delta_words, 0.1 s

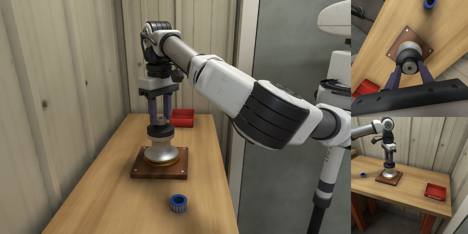R -46 245 644, -1 100 0, -66 0 -75, 44. Camera 1249, 0 35 94, 100 1 0

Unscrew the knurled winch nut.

R right 0 ccw 2 close 40
